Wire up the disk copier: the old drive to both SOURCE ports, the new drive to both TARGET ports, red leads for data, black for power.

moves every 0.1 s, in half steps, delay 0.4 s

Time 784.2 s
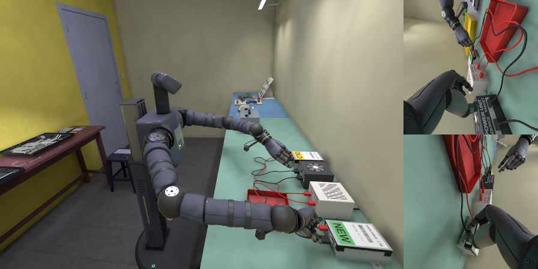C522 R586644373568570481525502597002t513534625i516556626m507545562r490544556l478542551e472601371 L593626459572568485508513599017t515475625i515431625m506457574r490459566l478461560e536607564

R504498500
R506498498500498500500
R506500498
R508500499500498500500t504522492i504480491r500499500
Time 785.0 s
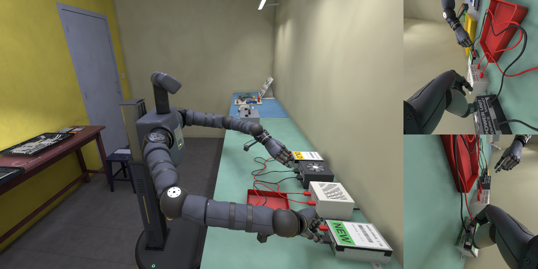C522 R587644373570570486523496597002t514534625i516556625m507545562r490544556l478542551e474603372 L593626459572568485508513599017t515475625i515431625m506457574r490459566l478461560e536607564

R509500501500500500500t505537482i506466480 L503500501
hold
hold
R511502500
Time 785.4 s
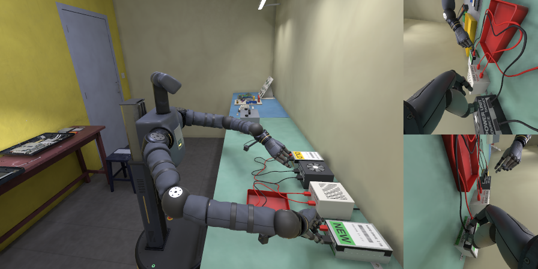C522 R587644372570570487522496597002t515534625i517556626m507545562r490543556l478542551e475603373 L593626459572568485508513599017t515475625i515431625m506457574r490459566l478461560e536607564

R514502498
R518500497499498498500
R522500495
R522502495
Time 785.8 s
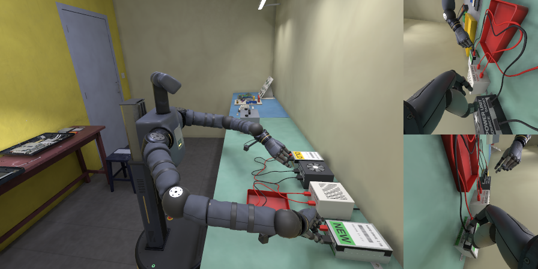C522 R587643373570570487522496597002t516533625i517556625m507545562r490543556l478542551e475603373 L593626459572568485508513599017t515475625i515431625m506457574r490459566l478461560e536607564

R524502494
R525502494501500497500
R529502492
hold
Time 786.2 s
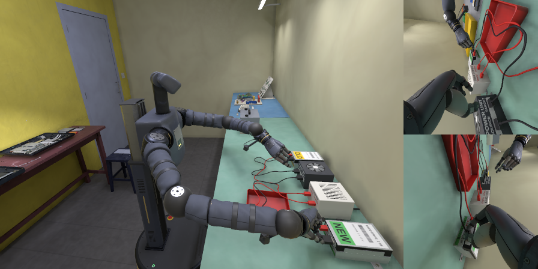C522 R588643373570570487521497598002t517533625i517556625m507545562r490543556l478542551e477603374 L593626459572568485508513599017t515475625i515431625m506457574r490459566l478461560e536607564

hold
hold
R516502497 L504500500501500502500t500505500i500496500
R510502498499500498500t502537482i505468481l500499500 L501496502502500504500t500511500i500490500
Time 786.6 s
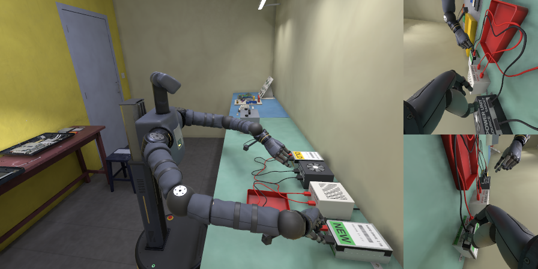C522 R589643372570570488520496598002t518533625i517555625m507545562r490543556l478542551e479604375 L592626459572567485508513599017t515475625i515431625m506457574r490459566l478461560e536607564

R504500500t500527488i503477488m500500502r500499502l500499501 L497490503502500506500
R501500502500500500500t499508496i500497497m500499504r500499503l501497503 L493486505502502506500
R499500503t497494499i498512500m500499510r500498508l500499505 L488482507504504505500
Rt497492499i497515500m500499506r500499505l501498507 L485480511505504507500
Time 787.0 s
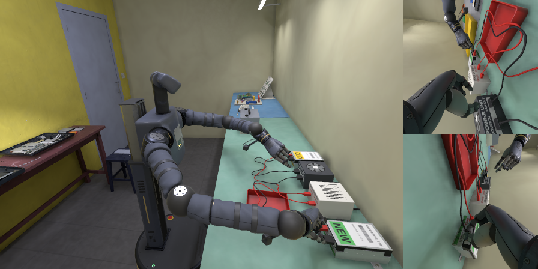C522 R589643372570570489520496598002t518533625i517555625m507545562r490543556l478542551e479604375 L592625460572568485508513599020t515477625i515429625m506457574r490459566l478461560e536606565

Rt497491500i497515501 L482476514505502507500
R498496501t498492500i499506500m500500502r500500502 L478476516505502507500
R494492501i500500501 L477476516505504507500
R491486499t499498500i500498500r500500502l500500501 L477476516506504508500
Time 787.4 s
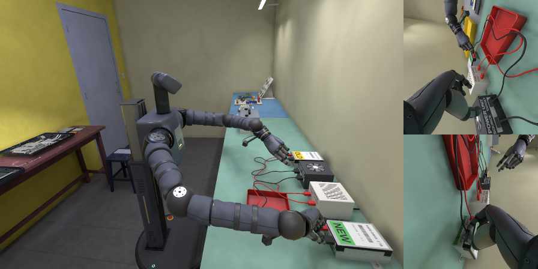C522 R589643372570570489519496598006t517531624i516560624m507543569r490541561l478540555e478604374 L590622461569571485510511599032t515486625i515421625m506457574r490459566l478461560e537603566

R488474503t500502500m500500502r500500502 L475474517506502508500
R486462502t500497501i500505500 L475474517505502507500
R477452497501498506500t500492500i500510500m499500502 L475476517505504507500e500474515
R466444493500498511500e482466488 L477476516506504508500
